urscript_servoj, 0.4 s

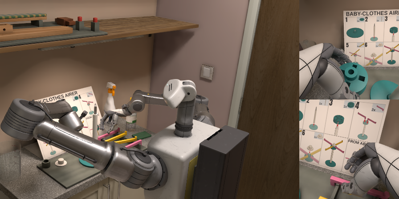R joints 51 73 -46 102 -106 45 -125, 657 -237 87, 10 49 -86, 99 -8 6, 34, tips 15 26 134, 26 75 135, 6 76 136, -11 43 72. L joints 112 68 -103 121 -118 43 -62, 582 90 167, 12 -52 -84, -98 -22 0, 75, tips 11 -5 134, 26 -95 136, 7 -96 135, -11 -45 61. Torso joints 637. Base. Camera -482 1005 922, 53 -77 -36, -80 -59 8
servoj([0.8829, 1.2784, -0.7989, 1.7724, -1.8469, 0.7791, -2.1747]) # right
rq_move(173) # right
set_thumb([0.015, 0.026, 0.134]) # right
set_index([0.026, 0.075, 0.135]) # right
set_middle([0.006, 0.076, 0.136]) # right
set_ring([-0.011, 0.043, 0.072]) # right
servoj([1.9618, 1.1874, -1.8023, 2.1101, -2.0522, 0.7586, -1.0745]) # left
rq_move(72) # left
set_thumb([0.011, -0.005, 0.134]) # left
set_index([0.026, -0.095, 0.136]) # left
set_middle([0.007, -0.096, 0.135]) # left
set_ring([-0.011, -0.045, 0.061]) # left
set_torso([0.637])
set_base([0.000, 0.000, 0.0000])

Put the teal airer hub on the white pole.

servoj([0.8828, 1.2785, -0.7990, 1.7729, -1.8476, 0.7791, -2.1738]) # right
rq_move(172) # right
servoj([2.1174, 1.1531, -1.7513, 2.0143, -1.7814, 0.8267, -1.1984]) # left
rq_move(108) # left
set_thumb([0.012, -0.033, 0.132]) # left
set_index([0.025, -0.081, 0.135]) # left
set_middle([0.007, -0.082, 0.134]) # left
set_ring([-0.011, -0.046, 0.060]) # left
set_base([0.000, 0.000, -0.0001])
